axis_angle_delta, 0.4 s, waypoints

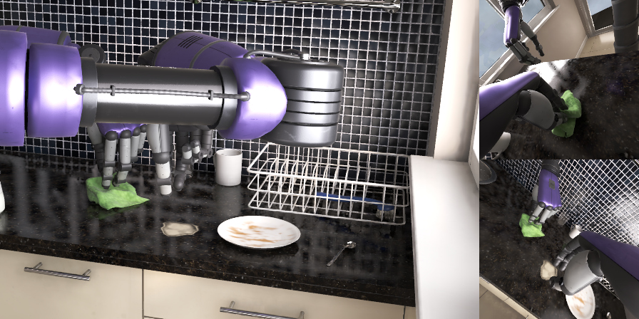R 630 143 136, 1 0 -100, 63 78 0, 34, tips 26 52 218, 41 112 220, 11 112 219, -17 70 116, -37 69 104. L 610 474 57, 0 0 -100, -10 99 0, 2, tips 26 -64 218, 42 -90 220, 11 -92 219, -18 -75 98, -39 -73 89. Camera -12 -1170 614, 52 81 -27, 85 -53 4

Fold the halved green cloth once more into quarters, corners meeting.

right position: 0.0 0.0 0.0; rotation: 0.46 0.34 -0.82 0.7; gripper: 3.4; thumb: 0.0 0.0 0.0; index: 0.0 0.0 0.0; ring: 0.0 0.0 -0.1; little: 0.0 0.0 0.0
left position: 0.0 0.0 0.0; rotation: 0.98 -0.03 0.18 0.1; gripper: 4.0; thumb: 0.0 1.6 -0.1; index: 0.0 -2.6 -0.2; middle: 0.0 -2.3 0.0; ring: 0.0 0.5 1.6; little: 0.2 0.5 1.4
